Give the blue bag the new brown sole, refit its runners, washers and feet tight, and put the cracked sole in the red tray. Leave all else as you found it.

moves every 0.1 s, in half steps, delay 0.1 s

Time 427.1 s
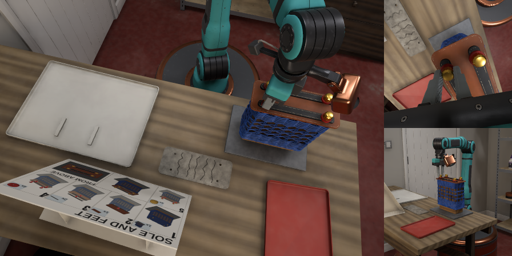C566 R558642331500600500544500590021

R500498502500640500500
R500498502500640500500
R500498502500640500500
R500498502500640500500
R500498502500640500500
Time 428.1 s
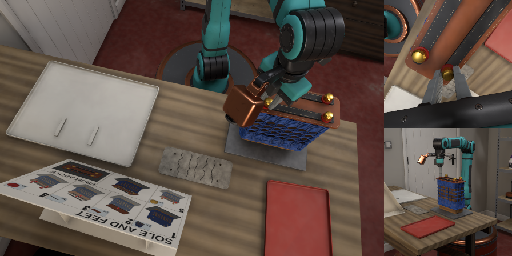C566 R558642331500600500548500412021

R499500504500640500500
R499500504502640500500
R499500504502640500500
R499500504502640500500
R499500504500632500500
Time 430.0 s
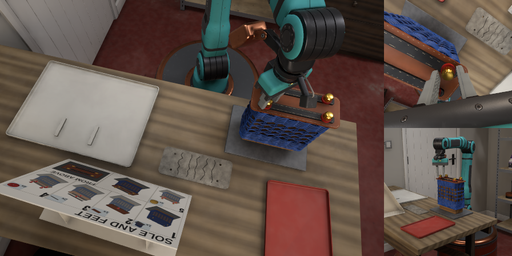C566 R558642331500600500418500442031

R500498502500360500500
R500498502500360500500
R500498502500360500500
R500498502498360500500
R500498502498360500500
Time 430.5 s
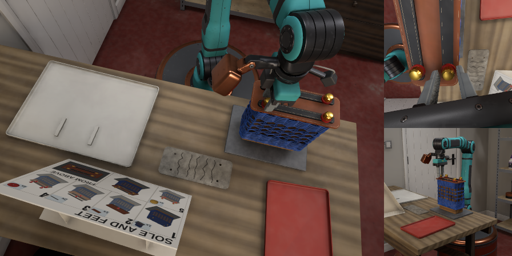C566 R558642331500600501497501400031

R500498502498360500500
R501498502500360500500
R501498502500360500500
R500498502500360500500
R500498502499360498500
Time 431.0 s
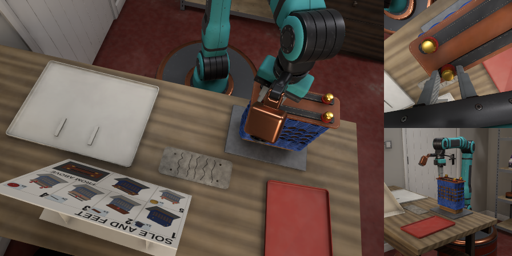C566 R558642331500600501590501457031

R500498502499360498500
R499498504500360498500
R500498502500360500500
R500498502500360500500
R500498502500360500500
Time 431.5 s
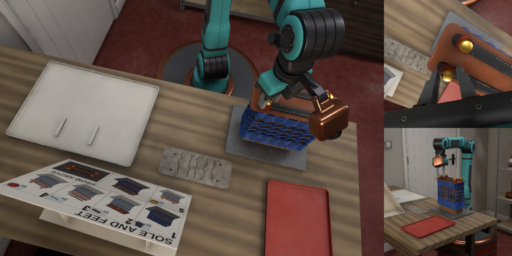C566 R558642331500600500582500557031

R500498502500362498500
R500498502500362498500
R500498502500360500500
R500498502500360500500
R500498502500360500500
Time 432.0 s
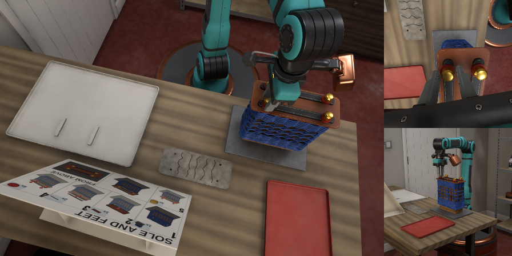C566 R558642331500600500503500600031

R500498502502360500500
R500498502502360500500
R500498502501360502500
R500498502500368500500
R500498502500408500500
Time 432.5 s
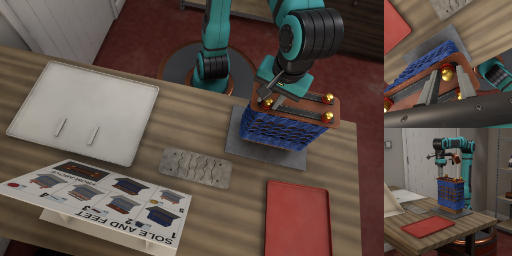C566 R558642331500600500410500543031

R500498502500452500500
hold
hold
hold
hold
R500498502500546500469
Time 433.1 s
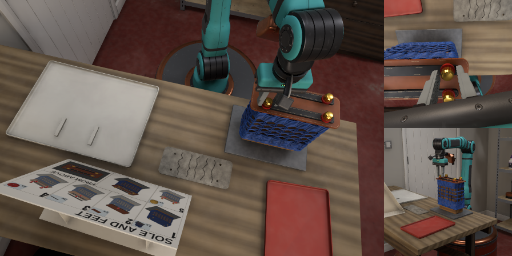C566 R558642331500600500400500503031

R501498502500592500500
R501498502500628500500
R500498502500638500500
R500498502500640500500
R500498502500640500500
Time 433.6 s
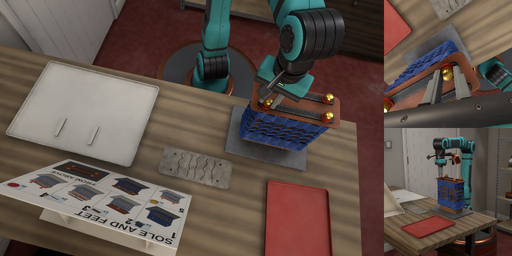C566 R558642331500600500421500561021

R500498502500640500500
R497498503500640500500
R497498503500640500500
R497498503500640500500
R499498504500640500500
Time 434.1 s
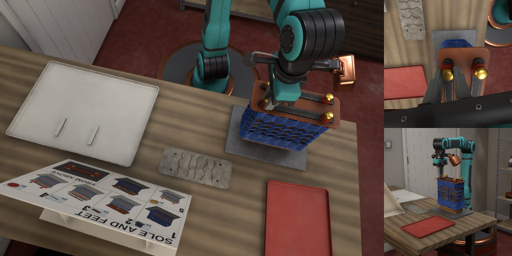C566 R558642331500600500514500599021

R499498504500640500500
R499498504500640500500
R499498504500640500500
R499498504500640500500
R499498504500640500500
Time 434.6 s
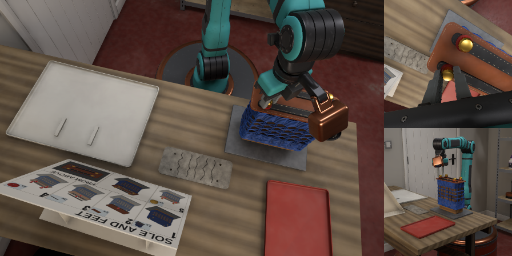C566 R558642331500600500588500547021

R499498504500640500500
R499498504500640500500
R499498504500640500500
R499498504500640500500
R499498504500640500500
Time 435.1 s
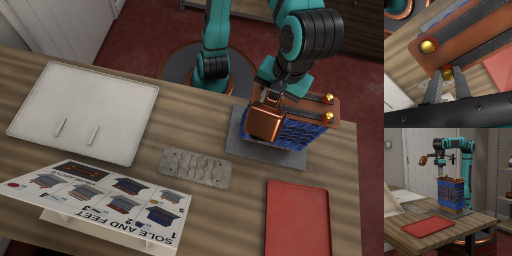C566 R558642331500600500579500438021

R499498504500640500500
R499498504500640500500
R499498504500640500500
R499498504500640500500
R500498502500640500500
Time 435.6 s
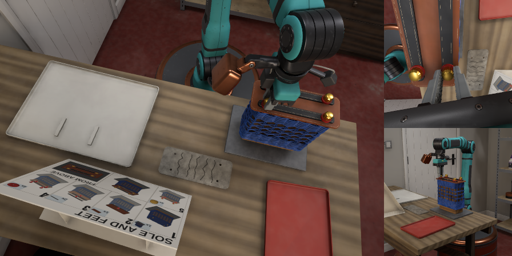C566 R558642331500600499496499400021

R500498502500640498500
R500498502500632498500
R500498502500592498500
R500498502500548500500
hold
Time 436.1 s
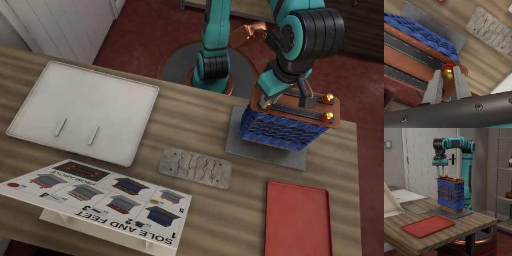C566 R558642331500600500410500456021

hold
hold
hold
R500498502500454498510
R500498502500408500500
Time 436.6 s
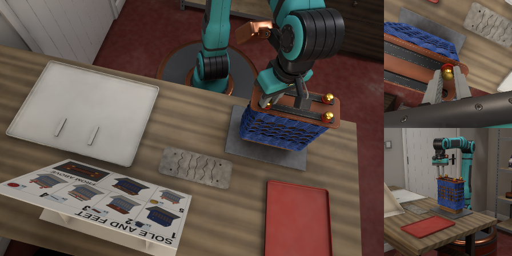C566 R558642331500600500408499461022

R500498502500372500500
R500498502500362500500
R500498502500360500500
R500498502500360500500
R501498504500360502500
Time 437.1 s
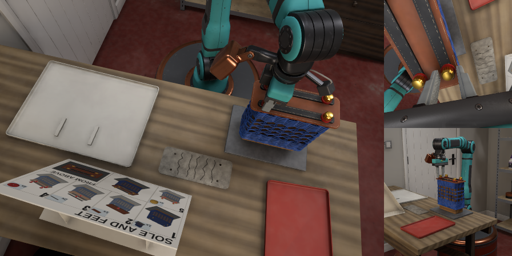C566 R558642331500600500477500403031

R501498504498360500500
R501498502498360500500
R500498502498360500500
R500498502498360500500
R500498502500360500500
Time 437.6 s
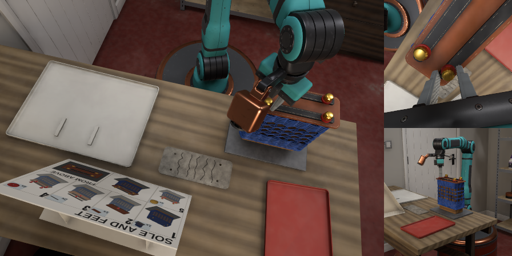C566 R558642331500600500573500431031

R500498502500360500500
R500498502500360500500
R500498502499360498500
R500496502499360498500
R500498502500360498500
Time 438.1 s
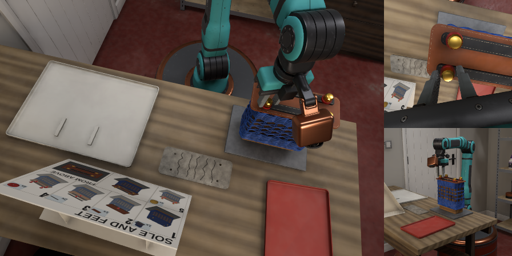C566 R558642331500600500596500529031

R500498502500362500500
R500498502500362500500
R500498502500360500500
R500498502500360500500
R500498502500360500500
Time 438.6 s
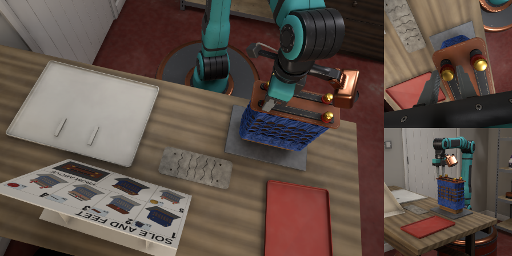C566 R558642331500600500523500597031

R500498502502360500500
R500498502502360500500
R500498502502360500500
R500498502500360500500
R500498502500360500500
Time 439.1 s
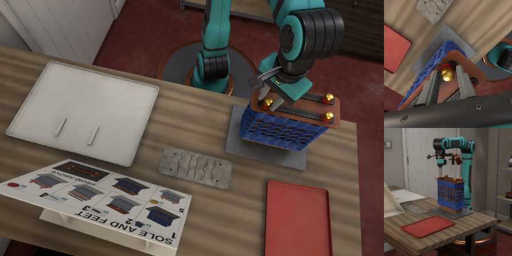C566 R558642331500600500435500576031

R500498502500368500500
R500498502502408500500
R500498502501452502500
hold
hold
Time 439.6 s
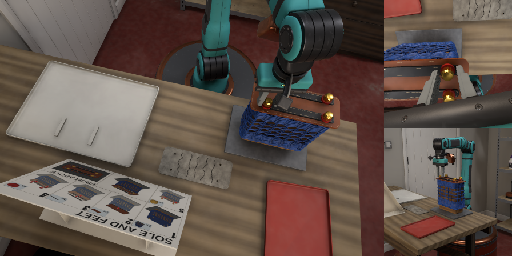C566 R558642331500600500400500505031

hold
hold
R500498502498546500469
R500498502498594500500
R500498502500628500500
R500498502500638498500
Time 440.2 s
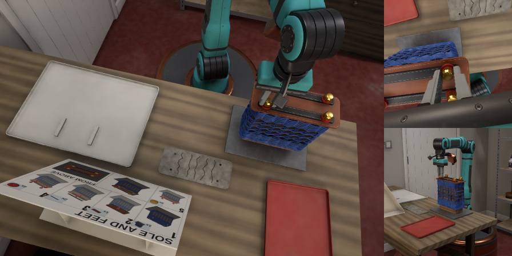C566 R558642331500600500403500525021

R500498502500640498500
R500498502500640500500
R500498502498640500500
R499498504498640500500
R499498504500640500500
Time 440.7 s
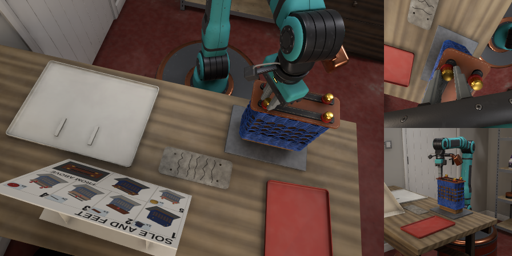C566 R558642331500600500462500593021

R499498504500640500500
R499498504500640500500
R499498504500640500500
R499498504500640500500
R499498504500640500500
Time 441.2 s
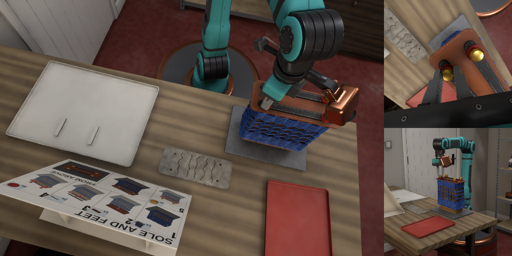C566 R558642331500600500569500572021

R499498504500640500500
R499498504500640500500
R499498504500640500500
R499498504500640500500
R499498504500640500500
